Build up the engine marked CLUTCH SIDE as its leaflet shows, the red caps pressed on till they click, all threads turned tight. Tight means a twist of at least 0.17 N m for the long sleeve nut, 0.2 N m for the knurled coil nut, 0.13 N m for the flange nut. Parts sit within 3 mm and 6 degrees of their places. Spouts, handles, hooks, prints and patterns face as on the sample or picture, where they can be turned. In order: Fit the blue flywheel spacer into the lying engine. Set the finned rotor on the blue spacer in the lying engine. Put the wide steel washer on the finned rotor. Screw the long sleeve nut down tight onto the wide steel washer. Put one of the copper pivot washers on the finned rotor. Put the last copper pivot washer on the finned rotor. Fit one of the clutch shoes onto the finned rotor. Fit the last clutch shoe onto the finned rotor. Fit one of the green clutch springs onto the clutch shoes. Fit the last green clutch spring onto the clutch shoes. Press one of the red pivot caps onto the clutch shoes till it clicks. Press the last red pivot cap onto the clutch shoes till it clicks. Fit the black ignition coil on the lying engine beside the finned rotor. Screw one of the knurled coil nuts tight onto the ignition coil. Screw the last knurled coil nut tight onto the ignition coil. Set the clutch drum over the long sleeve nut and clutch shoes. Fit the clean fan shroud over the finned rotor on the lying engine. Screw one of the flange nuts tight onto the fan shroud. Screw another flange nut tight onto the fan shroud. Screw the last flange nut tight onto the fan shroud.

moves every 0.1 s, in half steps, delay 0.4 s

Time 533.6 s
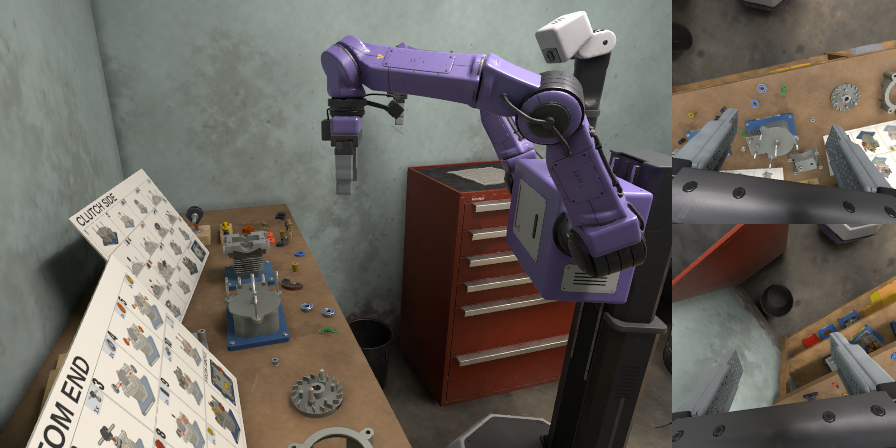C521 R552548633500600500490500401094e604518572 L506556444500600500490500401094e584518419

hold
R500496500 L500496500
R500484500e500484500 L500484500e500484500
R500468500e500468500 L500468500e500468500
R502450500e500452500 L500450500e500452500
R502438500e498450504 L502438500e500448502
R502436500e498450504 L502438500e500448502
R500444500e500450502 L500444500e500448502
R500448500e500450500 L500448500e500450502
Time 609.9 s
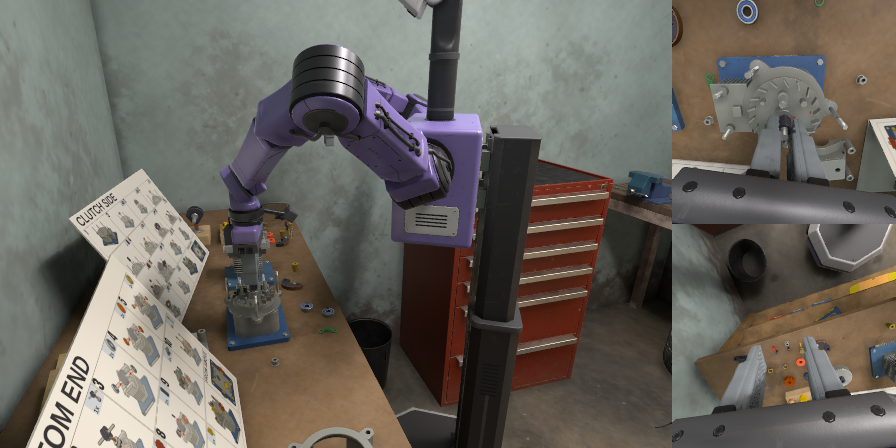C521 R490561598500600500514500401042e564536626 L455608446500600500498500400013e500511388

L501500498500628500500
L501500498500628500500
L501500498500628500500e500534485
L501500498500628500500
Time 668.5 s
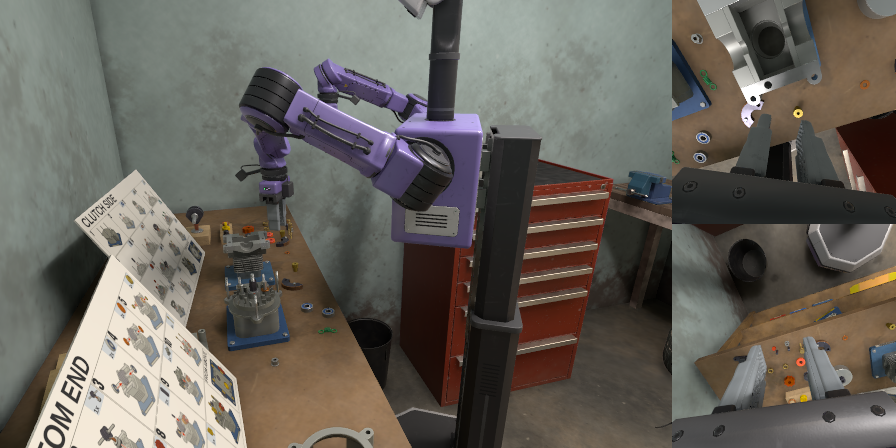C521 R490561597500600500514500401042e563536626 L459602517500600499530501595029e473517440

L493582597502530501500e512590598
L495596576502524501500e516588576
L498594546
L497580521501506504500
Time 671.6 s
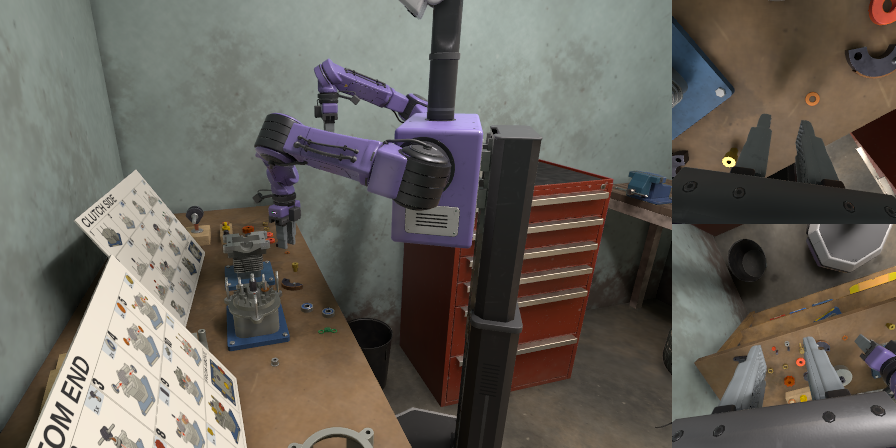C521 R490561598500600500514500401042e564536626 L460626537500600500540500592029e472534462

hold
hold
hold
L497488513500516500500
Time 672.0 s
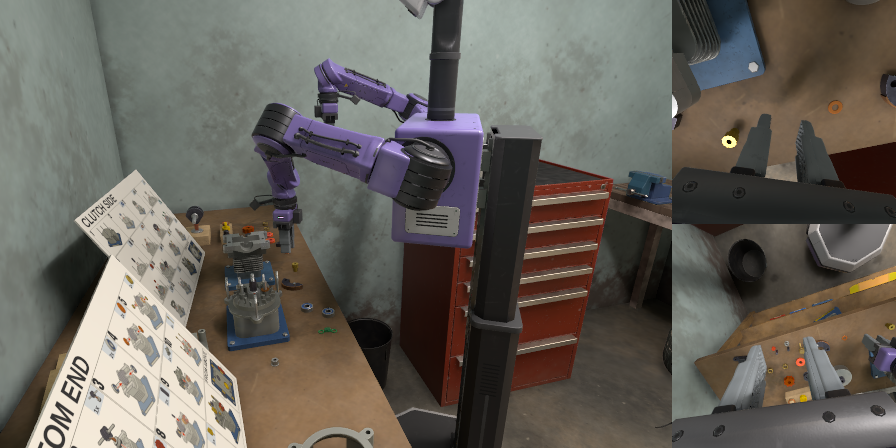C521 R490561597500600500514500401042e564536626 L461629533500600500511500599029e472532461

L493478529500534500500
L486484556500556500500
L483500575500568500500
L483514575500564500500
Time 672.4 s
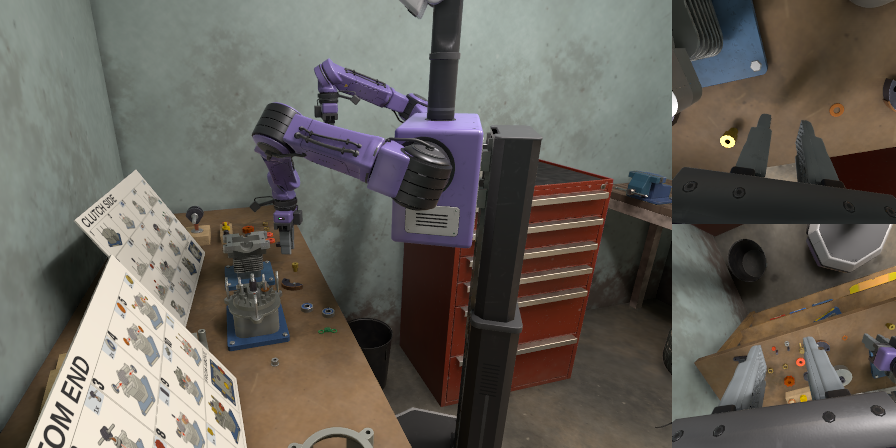C521 R490561597500600500514500401042e564536626 L461629533500600500511500599029e472532461

L486516564500552500500
L491512537500532500500
L496506518
hold
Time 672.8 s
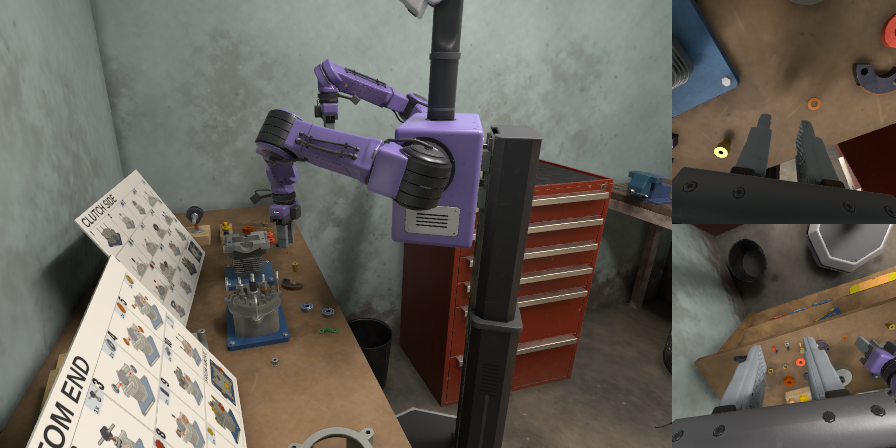C521 R490561597500600500514500401042e564536626 L459627543500600500543500590029e474539469

hold
hold
L500512500
L500524500
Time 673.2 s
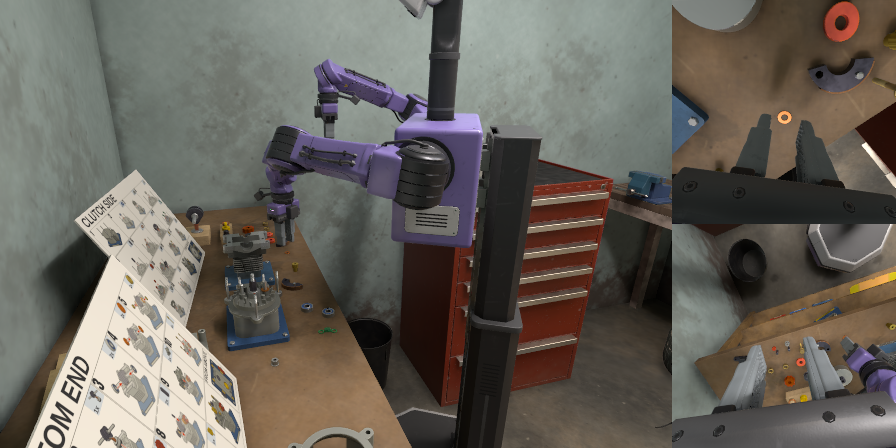C521 R490561598500600500514500401042e564536626 L457629549501600499559500581029e476544473

L500536500
L500538500
L500534500e500528500
L500526500e500522500
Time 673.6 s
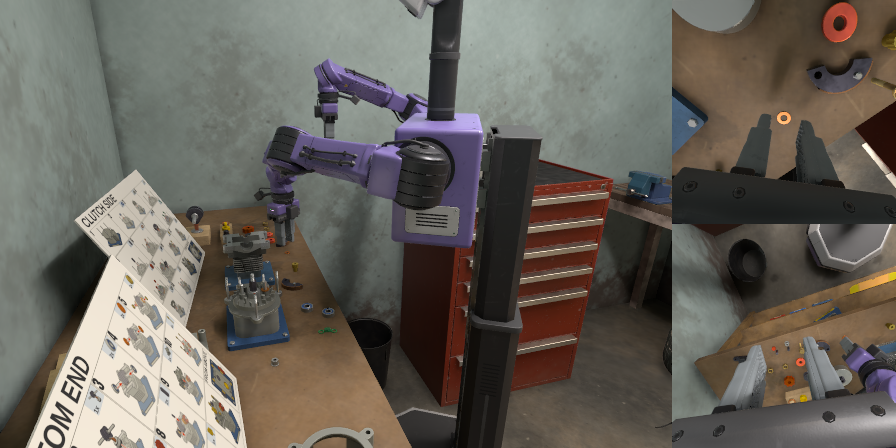C521 R490561598500600500514500401042e564536626 L457629549500600500559500581029e476544473

L500516500
hold
hold
hold
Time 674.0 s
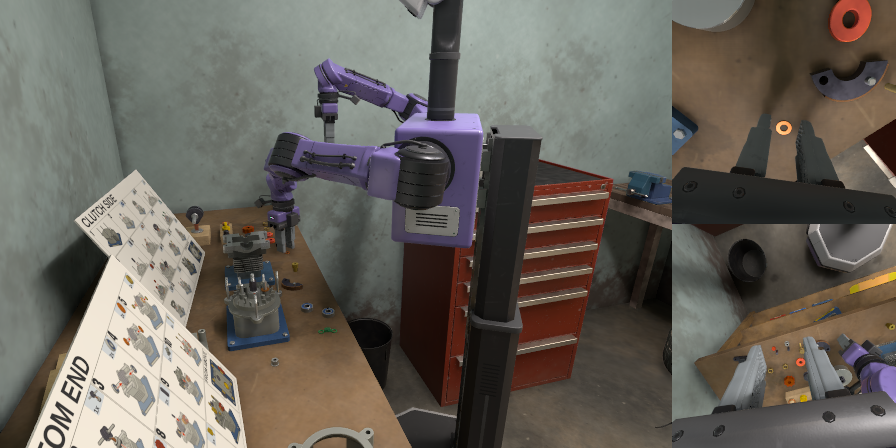C521 R490561598500600500514500401042e564536626 L457636550500600500559500581029e476549474

L500500500500500500496
hold
L500500500500500500496
hold
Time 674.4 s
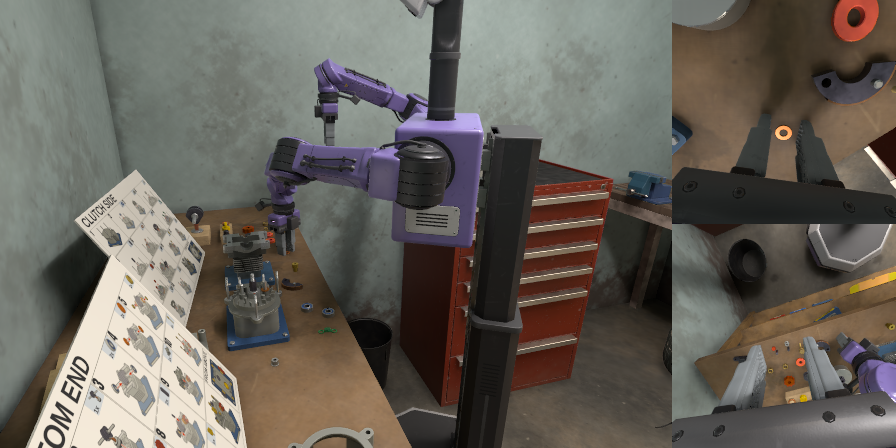C521 R490561597500600500514500401042e564536626 L457637549500600500559500581029e476550475

L500500500500500500496
hold
L500500500500500500496
hold
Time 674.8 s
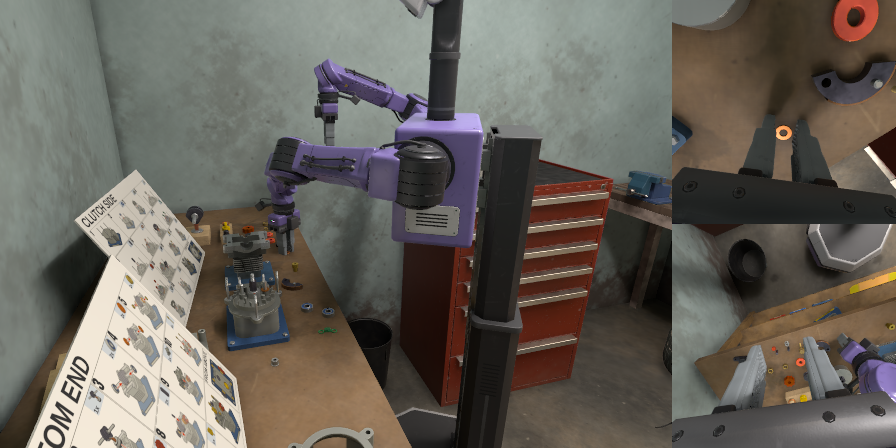C521 R490561598500600500514500401042e564536626 L457637549500600500559500581021e476550475

L500500500500500500496
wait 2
L500478500
L499452498
L499416496
L501394489500498500500
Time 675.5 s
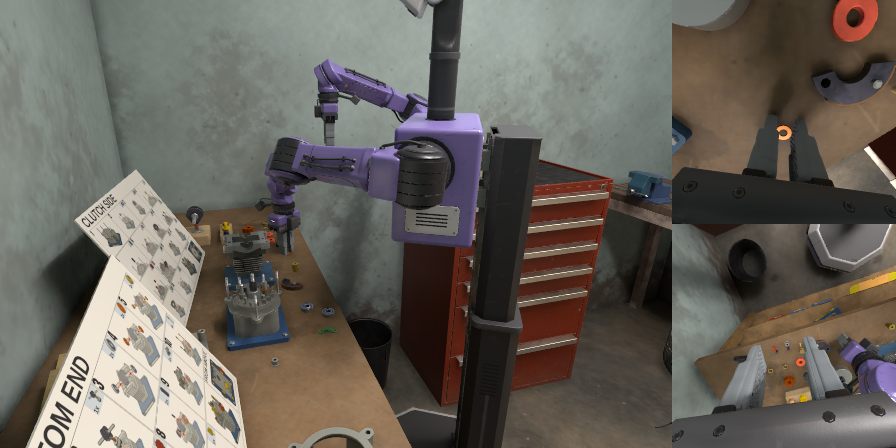C521 R490561598500600500514500401042e564536626 L457637550500600500559500581017e476550475

L498384468500492500500
L497392441500484500500e482420432
L493406413499474498500
L492422392499470498500
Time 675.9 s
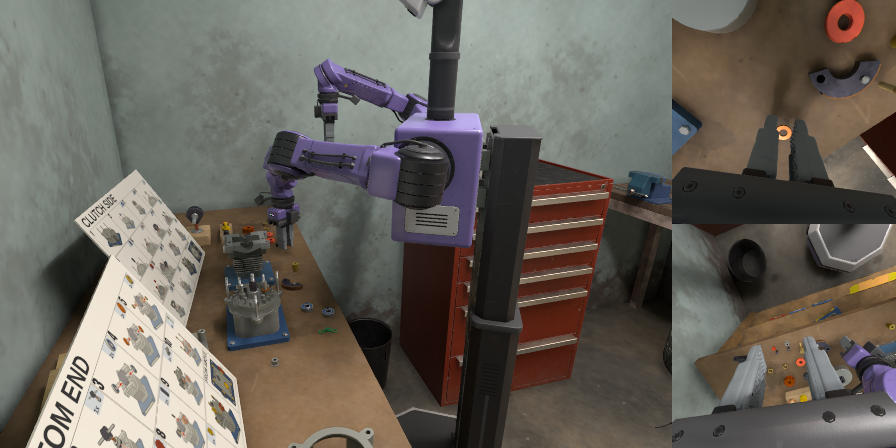C521 R490561598500600500514500401042e564536626 L457631549500600500559500581017e476545473

L490442378499466498500
L490458370498466499500
L492474368498466499500e501458382
L491484366498466499500
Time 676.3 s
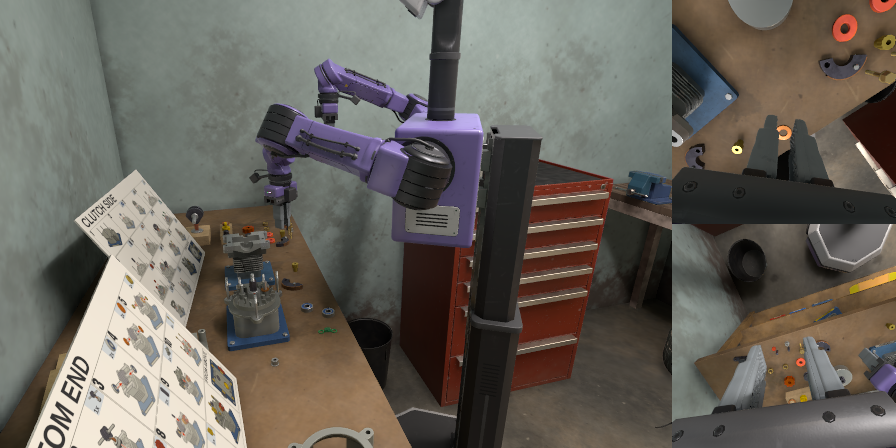C521 R490561598500600500514500401042e564536626 L456611541499600501552500586017e473530462

L491492364499466498500
L488492362499466498500
L490492362498466499500e531486382
L490492364498466499500e537496382
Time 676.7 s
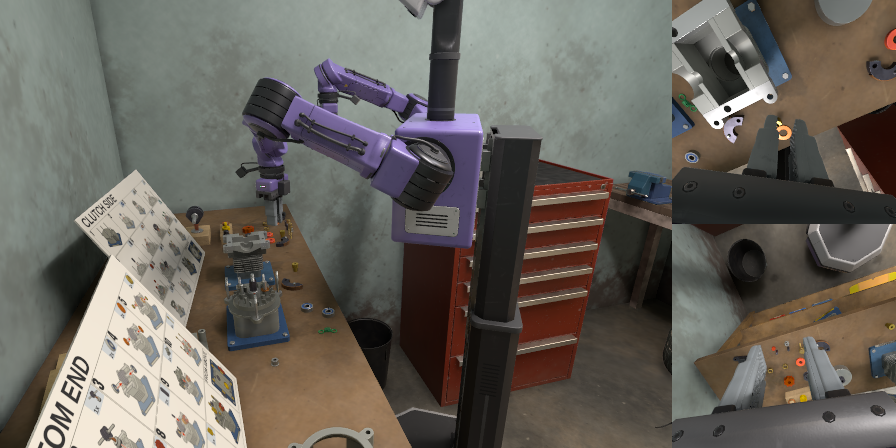C521 R490561598500600500514500401042e564536626 L454602517499600501531500595017e472518437

L490492364498466499500e542504385
L491492364498466499500
L488492362498466499500
L488494362498466499500
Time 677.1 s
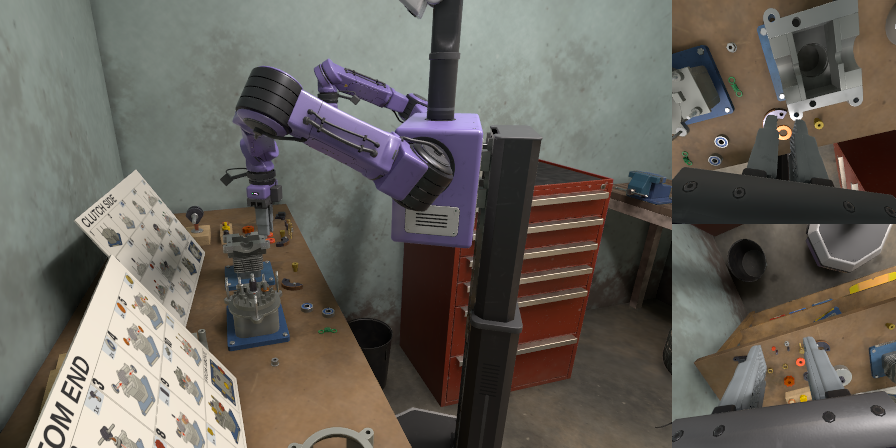C521 R490561597500600500514500401042e564536626 L452601493499600501511499599017e477515415

L490494364498466499500e567536395
L490496370498468499500
L493498388498472501496
L493500413498478501500
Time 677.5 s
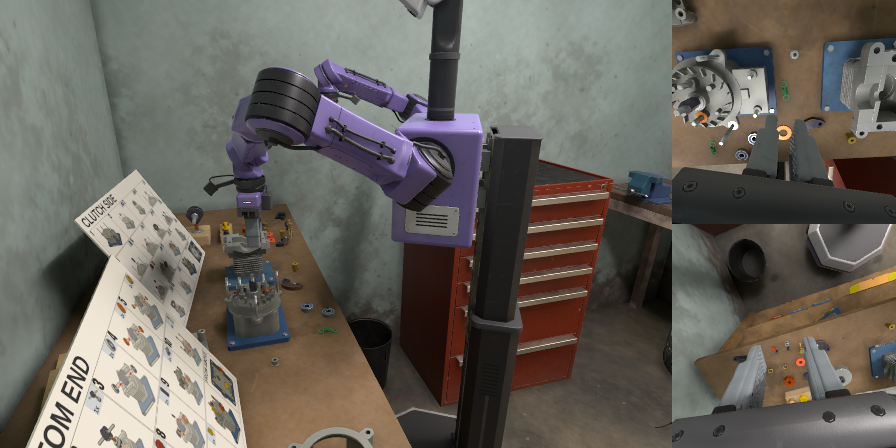C521 R490561597500600500514500401042e564536626 L451599472500600501493499600017e484516400

L497502449
L498502476498494499500
hold
hold
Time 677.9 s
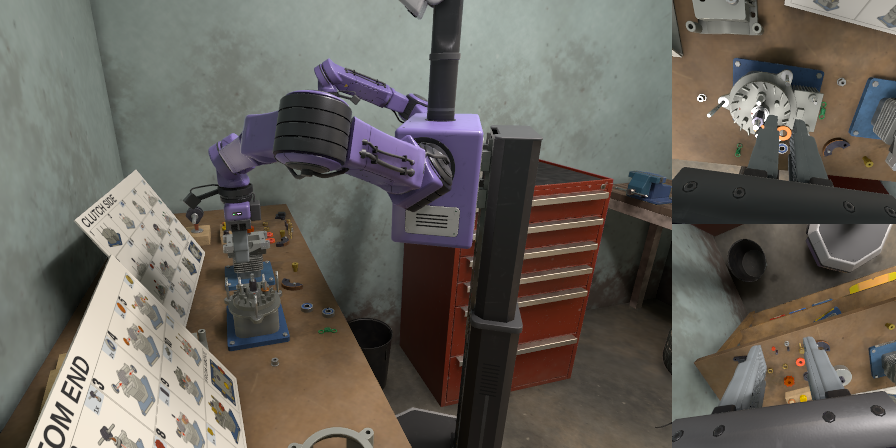C521 R490561597500600500514500401042e563536626 L449598448499600501472499596016e498525380

hold
hold
L502500499
hold
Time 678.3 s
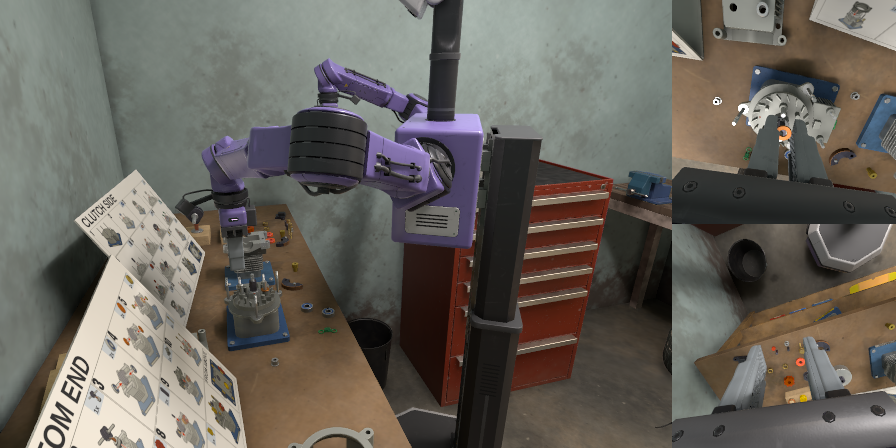C521 R490561598500600500514500401042e564536626 L448598443500600500468500595016e500526379

hold
hold
hold
L500514500
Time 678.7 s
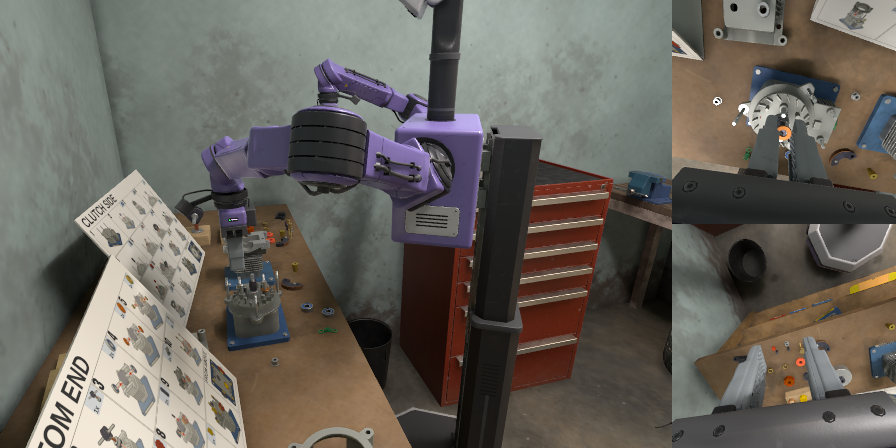C521 R490561597500600500514500401042e563536626 L449598443500600500468500595016e500526379

L498530501
L500546500
L499548498
L500542500
L500534500
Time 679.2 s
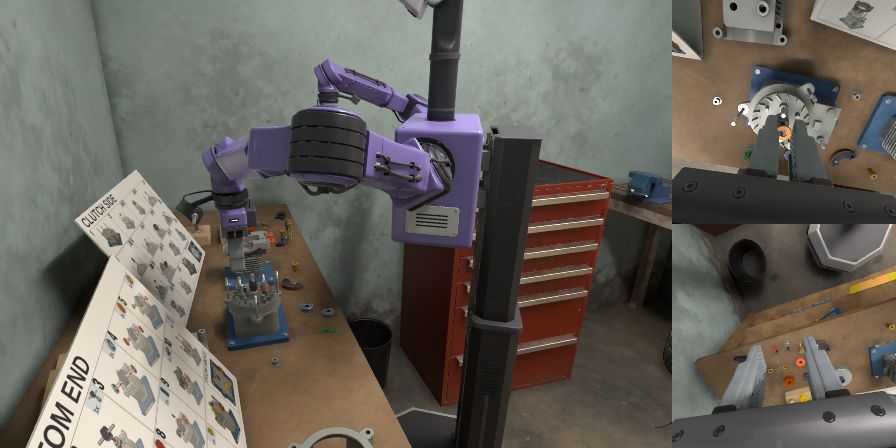C521 R490561597500600500514500401042e563536626 L449600443500600500468500595016e499527379

L500530500
L500532500
L500530500
L500526500
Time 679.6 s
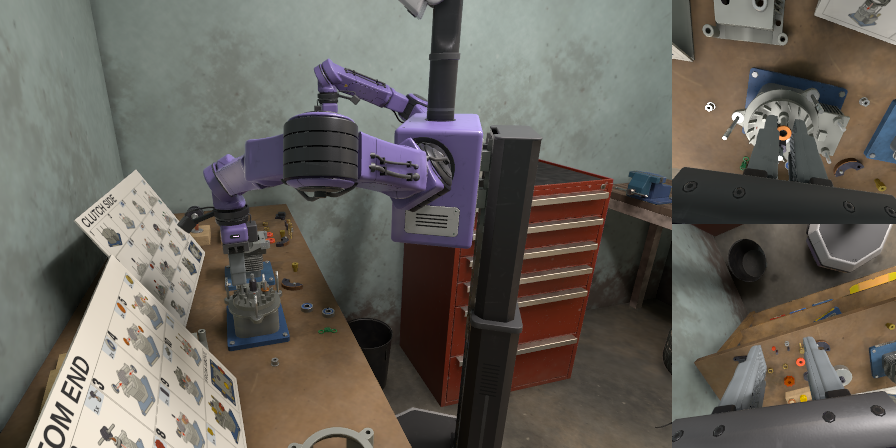C521 R490561597500600500514500401042e563536626 L448608443500600500468500595016e497528380

L500516500
hold
hold
hold
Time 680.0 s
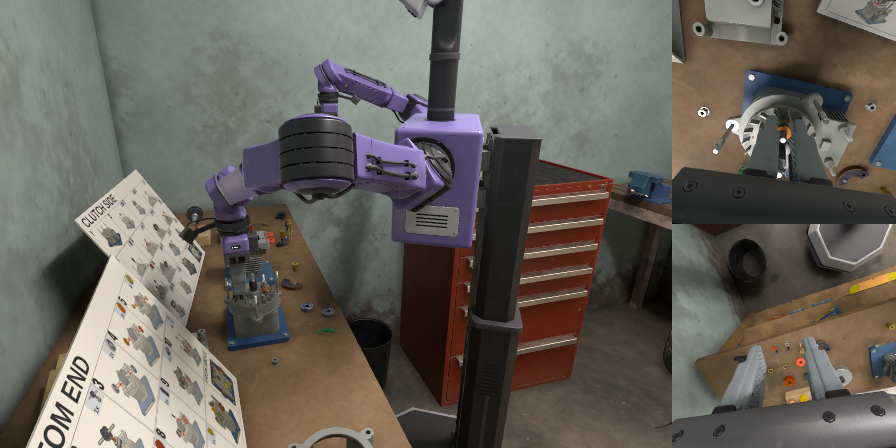C521 R490561597500600500514500401042e563536626 L448613443500600500468500595016e496529380

hold
L500502500500500500510
L500502500500500500509
hold
hold
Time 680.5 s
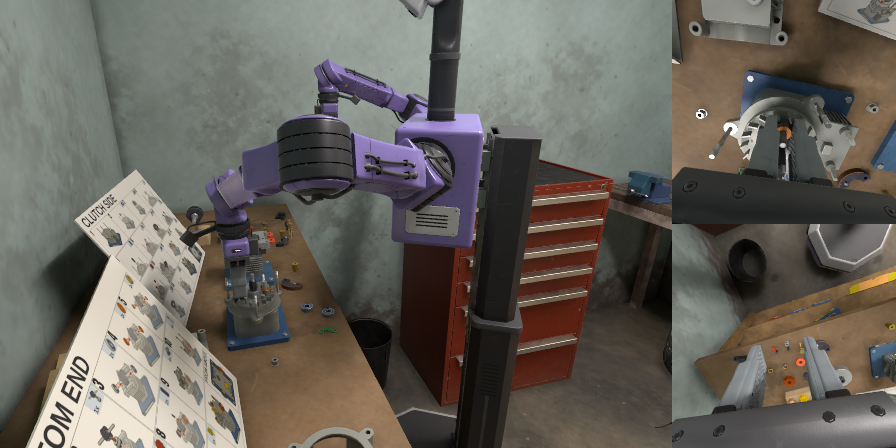C521 R490561597500600500514500401042e563536626 L448614443500600500468500595016e495529381

hold
hold
L501482502e510510489
L501458504504496501500
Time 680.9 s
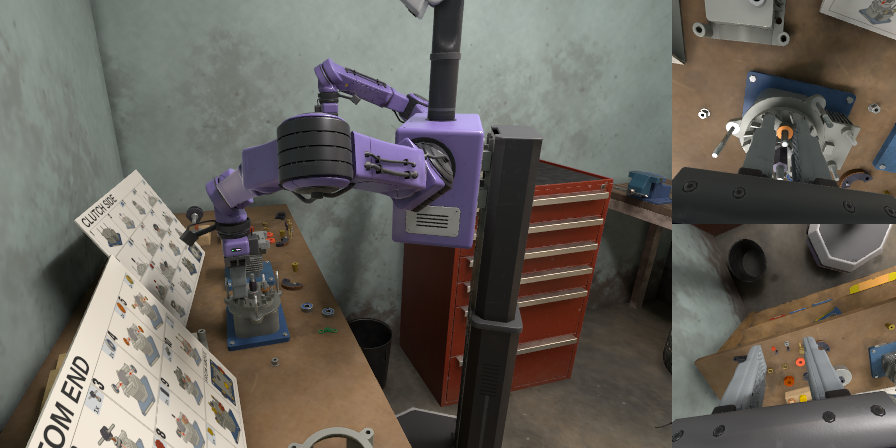C521 R491561597500600500514500401042e563536626 L449614443500600498469502595021e495529381

L502422514504484501500
L508408521502466501500
L515426531500438500500
L520460542500416500496
L521488548499402498500e488446539
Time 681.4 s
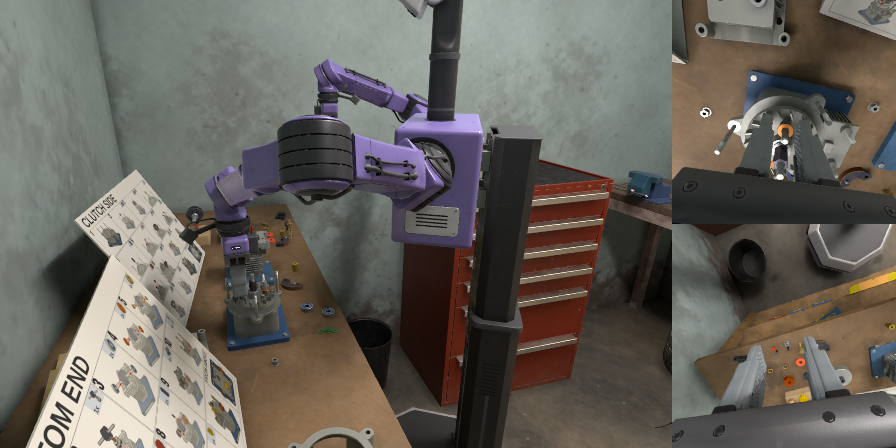C521 R490561597500600500514500401042e564536626 L448610443500600499467501595025e497528379

L522500550500396500500
L524504552502396499500
L524504552500396500500
L524506552502396499500e489444561
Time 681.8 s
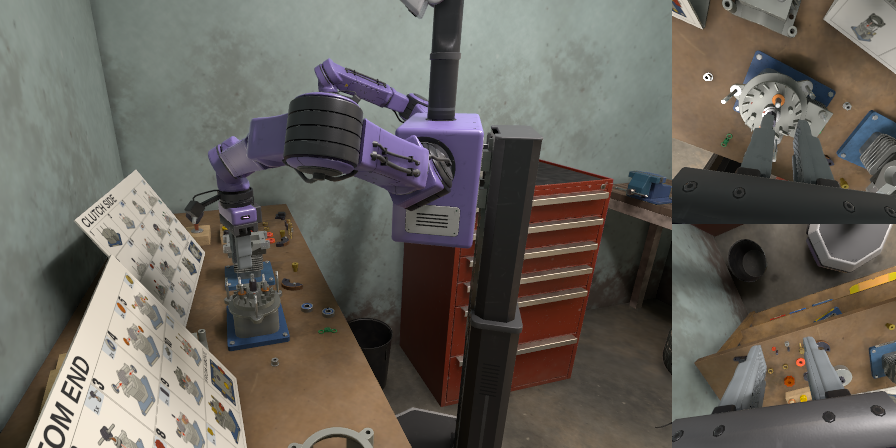C521 R491561597500600500514500401042e564536626 L451598449500600500434500575021e497519384

L524508550500396500500e490446565
L522510550502396499500e493450568
L522510550500396500500e496448578
L522512550502396499500
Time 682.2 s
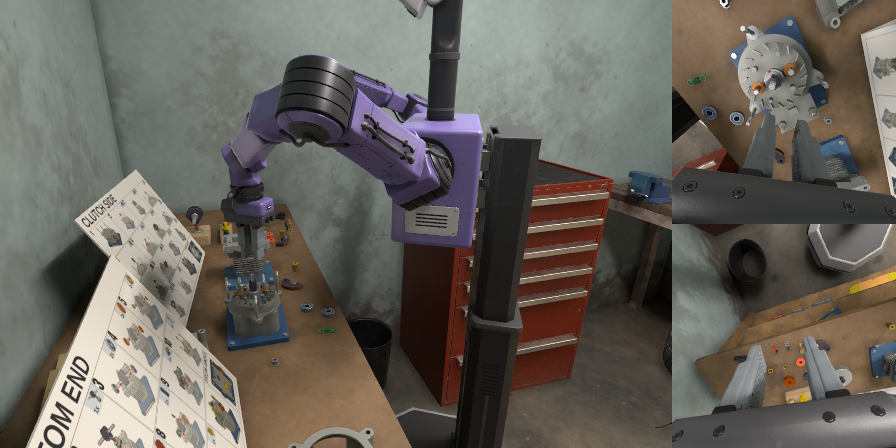C521 R490561597500600500514500401042e563536626 L455599458500600500402500521021e495508394

L524512550500396500500
L523516548502396499500
L521520546500396500500e508464591
L520526542502396499500
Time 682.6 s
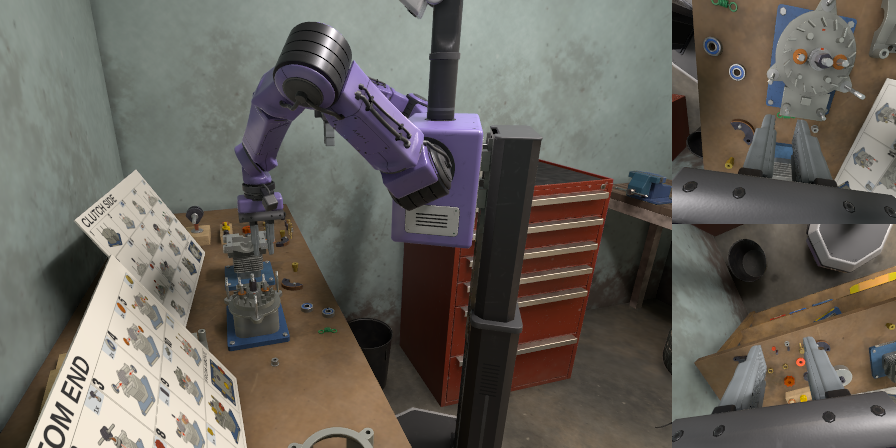C521 R490561597500600500514500401042e563536626 L459600467500600500409500459021e494499408

L520530542502396499500
L519534540502396499500
L517534541500398500500
L517536539500398500500e513496594
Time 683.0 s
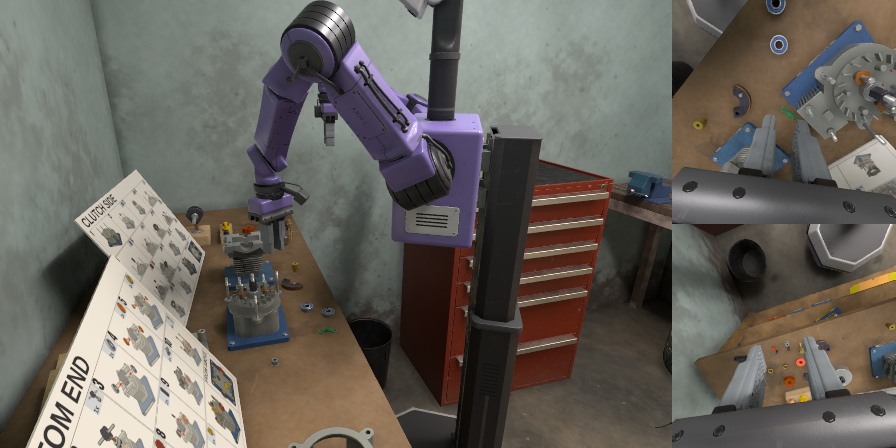C521 R490561598500600500514500401042e563536626 L463604476500600499451500413021e495492424

L517538539500398500500e512502592
L518554537500404500500e504516592
L515570531501414502500
L510576522502442501500
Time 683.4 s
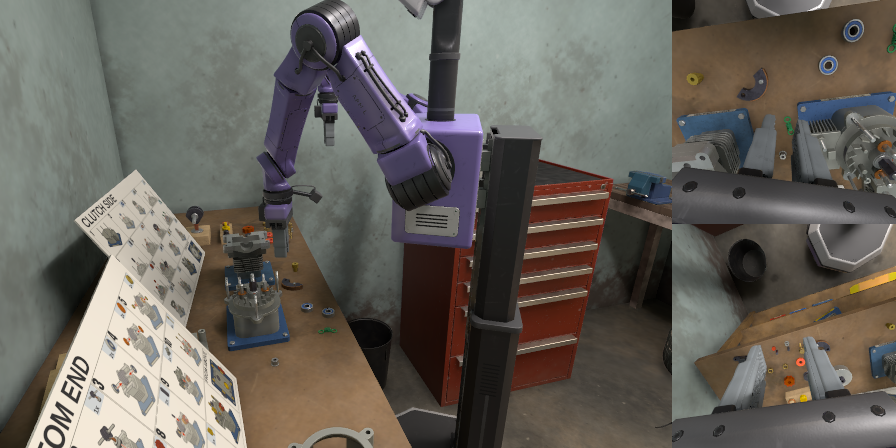C521 R490561597500600500514500401042e563536626 L466610483500600500513500401021e498489442

L505570511502470499500
L503546503
hold
L501506498
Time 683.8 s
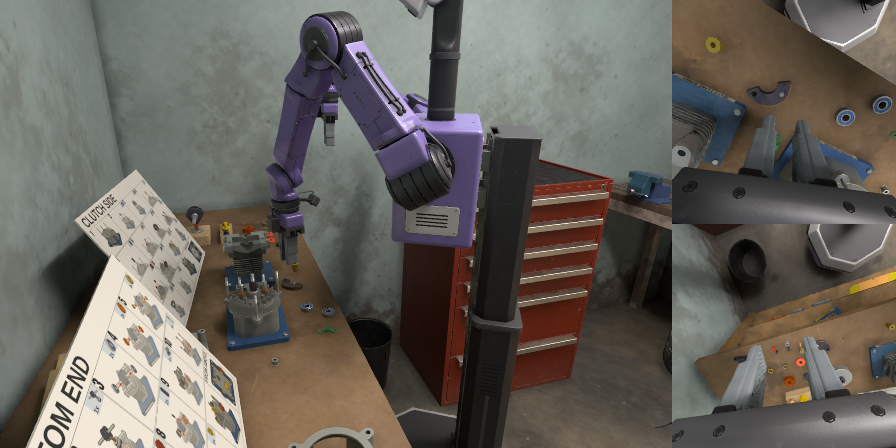C521 R490561597500600500514500401042e563536626 L469618489500600499560499420021e498492455

L501500498501500502500
hold
hold
L498516501
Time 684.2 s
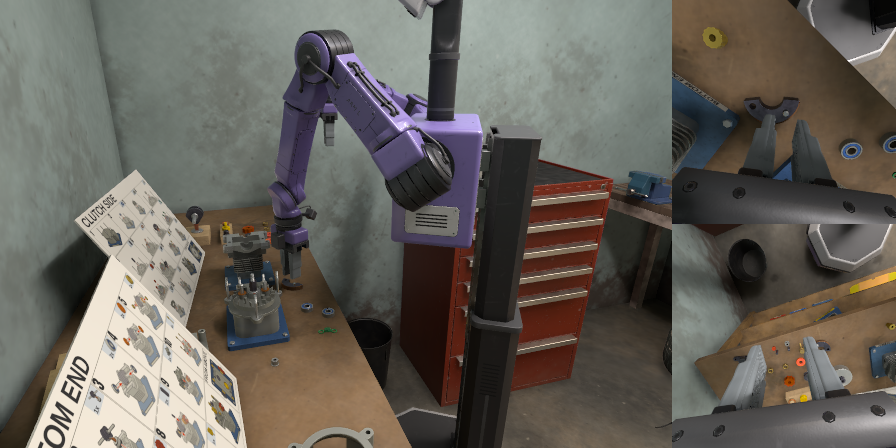C521 R490561598500600500514500401042e563536626 L469627490501600500570500429021e495497462

L500532500
L500540500
L500534500
L500522500
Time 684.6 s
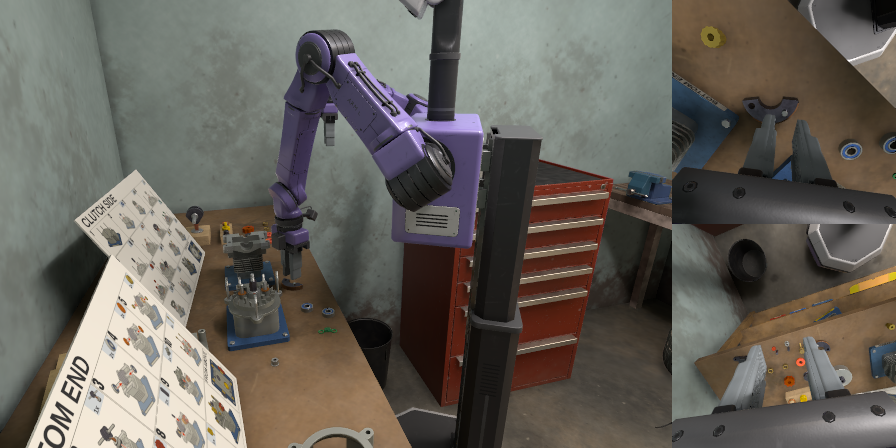C521 R490561598500600500514500401042e563536626 L470627490500600500571500429021e495498463

hold
hold
hold
L500498500500500500479
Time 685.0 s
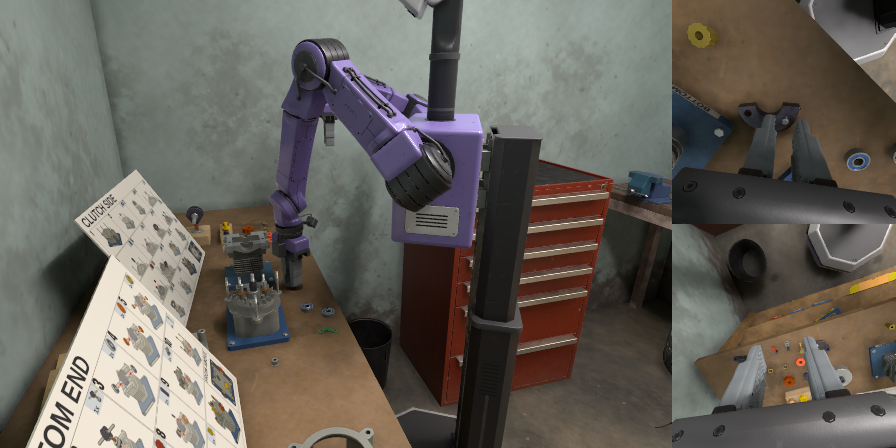C521 R490561598500600500514500401042e563536626 L469634490500600500571500429021e492502466

hold
hold
hold
hold
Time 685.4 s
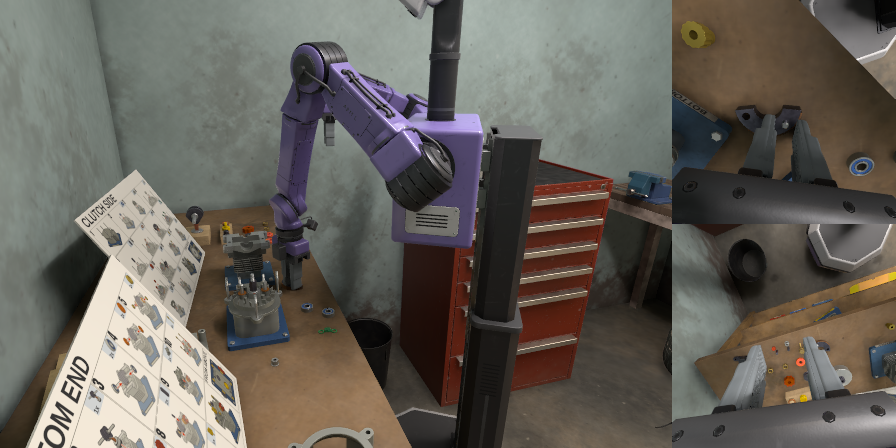C521 R490561597500600500514500401042e563536626 L470634490500600500570500429017e492502466

hold
L500478500
L500452500
L499418498500502500500
L498396494500508500500
L493392483500534500500e535442414
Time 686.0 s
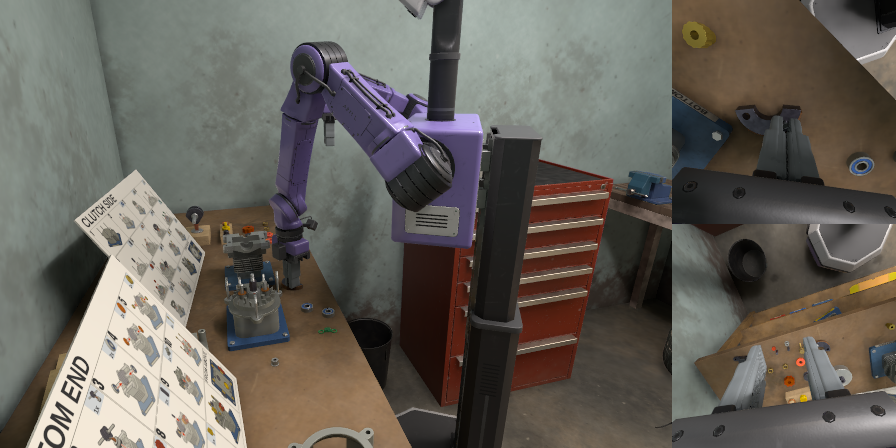C521 R490561598500600500514500401042e563536626 L470634490500600500570500429006e493502466

L488404470499562498500
L481428460499586498500
L477448454499598498500
L477460452500602500500
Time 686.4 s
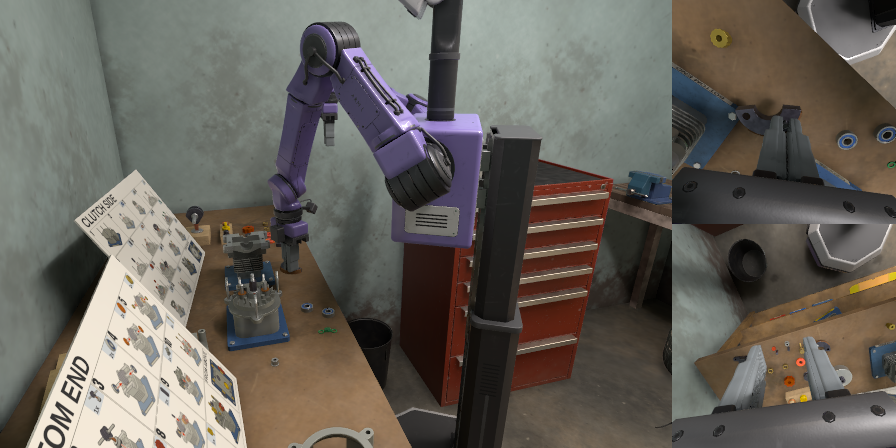C521 R490561598500600500514500401042e563536626 L469617489499600500566501425006e500491456

L479464454498602501500e487510396
L479464454499602502500
L479464454498602501500
L476466450500602500500
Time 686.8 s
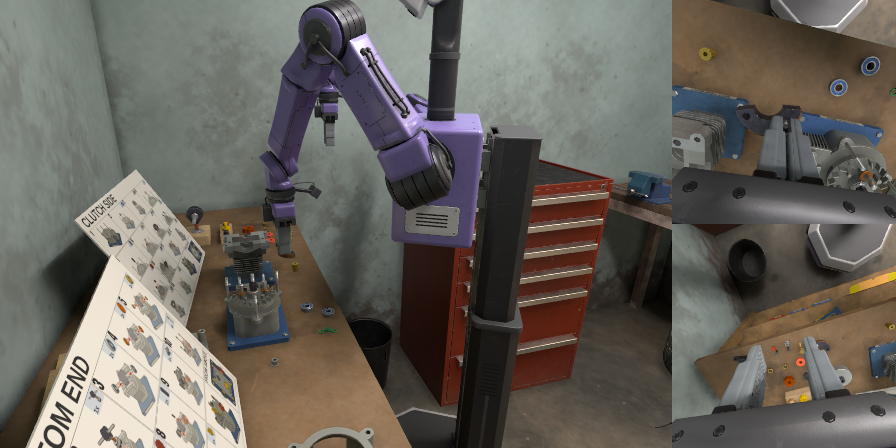C521 R490561597500600500514500401042e564536626 L466606482500600501516501401006e499488437

L476470448500602500500
L473476447500602500500e494546400
L475480447498602501500e496552406
L475484445498602501500
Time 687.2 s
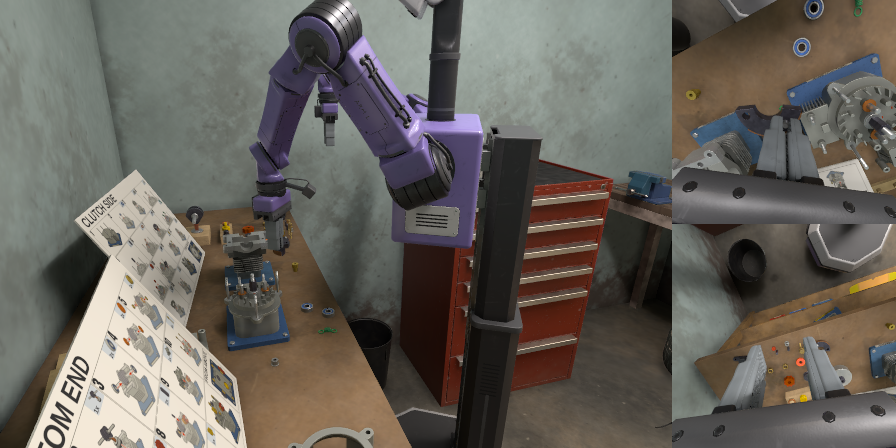C521 R490561597500600500514500401042e564536626 L462600473500600500454500411006e497492419

L475486445498602501500
L475490445500602500500
L475496447500596500500
L479500454500582500500e503554448
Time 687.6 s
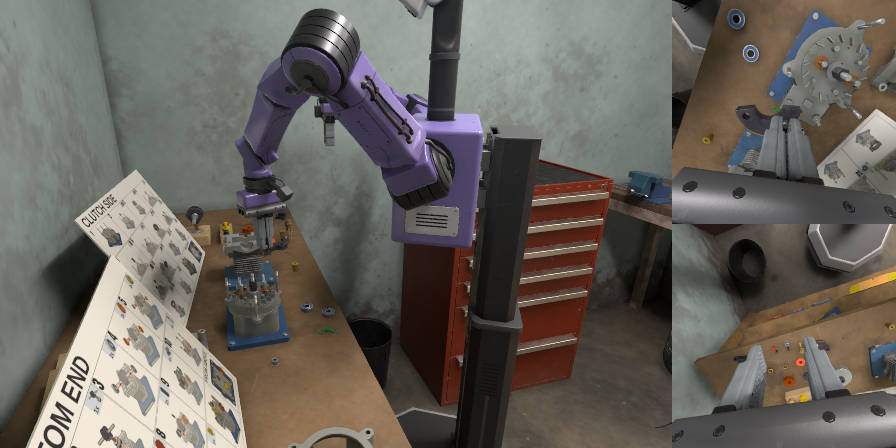C521 R490561597500600500514500401042e564536626 L457596464500600500411500455006e497501401

L484500465498562501500e502542462
L490500480498538501500
hold
hold
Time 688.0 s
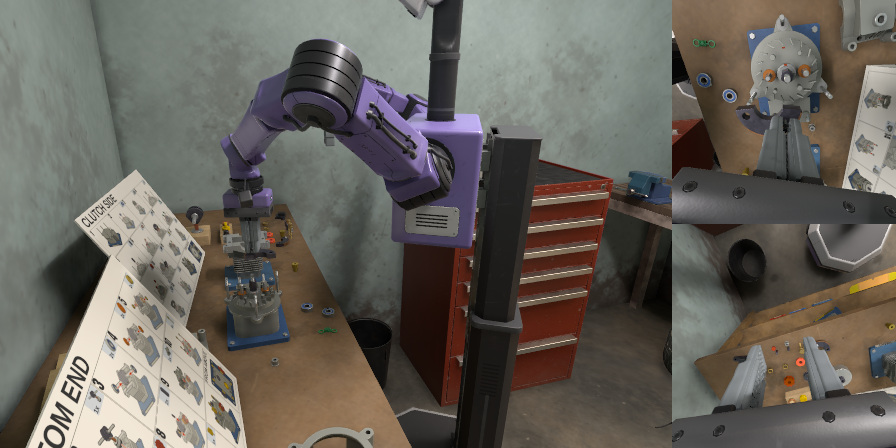C521 R490561597500600500514500401042e564536626 L453595454500600501401500512006e498511390

hold
hold
L500514500
L502528499
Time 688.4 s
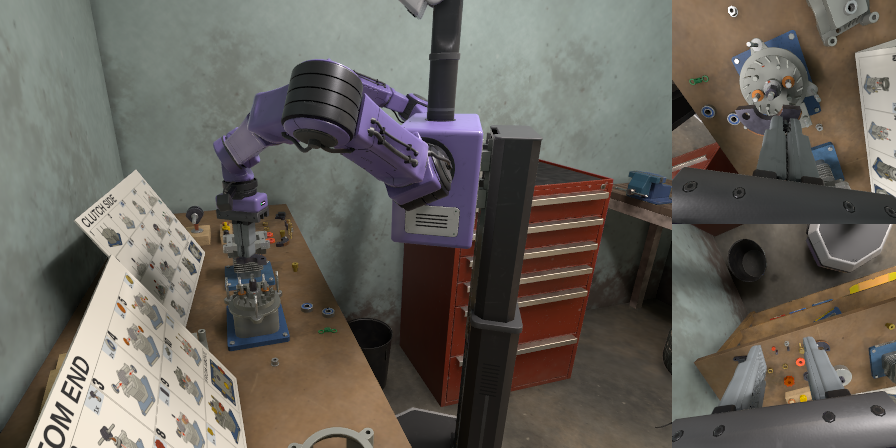C521 R490561597500600500514500401042e563536626 L452595452500600500404500528006e498514387

L502544501
L501546502
L500542500
L500532500
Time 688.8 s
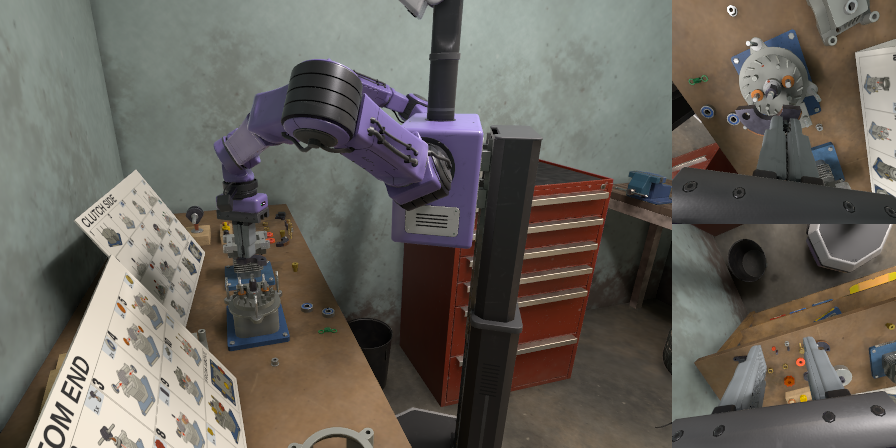C521 R490561597500600500514500401042e563536626 L452597452500600500404500528006e497514387

L500528500
L502528499
L500528500
L500524500
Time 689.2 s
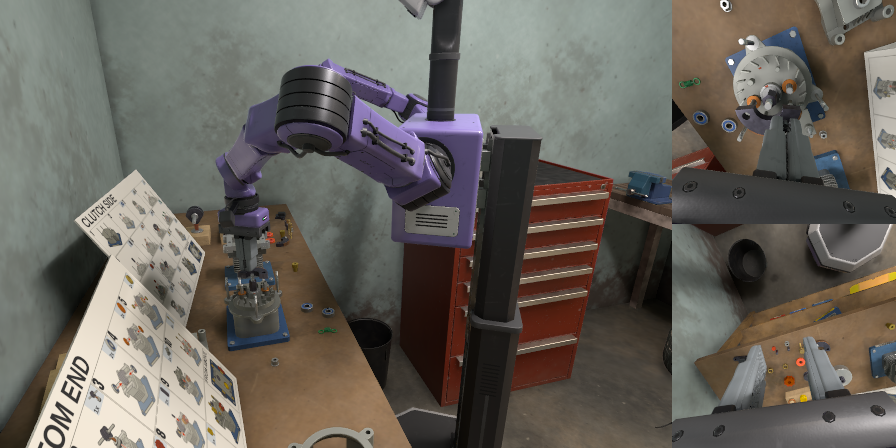C521 R490561597500600500514500401042e563536626 L452605452500600500404500528006e495516388

L500516500
hold
hold
hold
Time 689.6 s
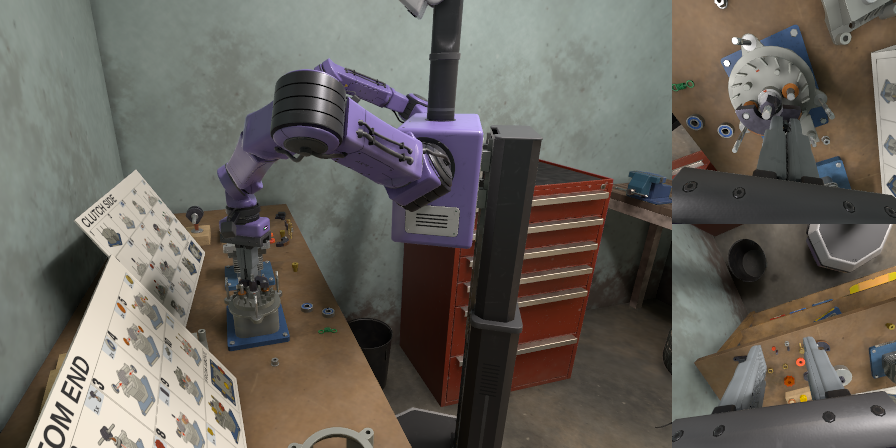C521 R490561597500600500514500401042e563536626 L452609452500600500404500528006e493517389

L500500500500500500510
L500500500500500500507
hold
L500500500
hold
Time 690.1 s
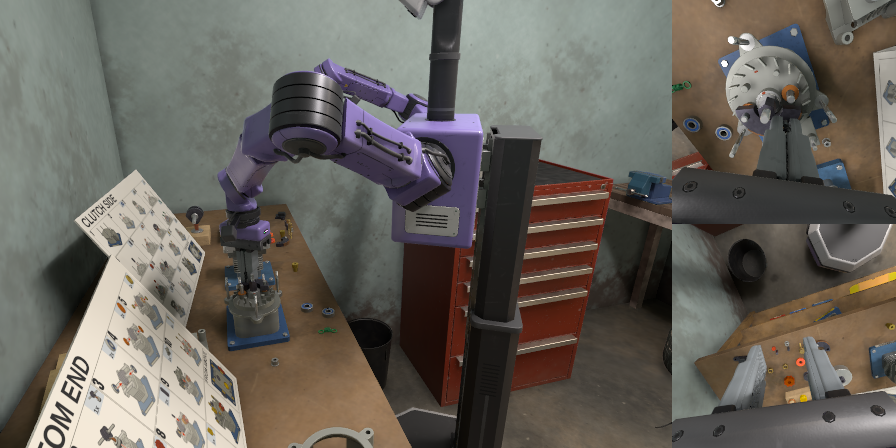C521 R490561597500600500514500401042e563536626 L452610452500600500404500528006e493517389

hold
R490514492500498500500 L500480500e508502490
R477532483500494500500 L499456498500502500500e517496487
R459558472500490500500 L498424494500512500500
R447576464500488500500 L496404486500526500500
R439588458500488500500 L492390477500550500500
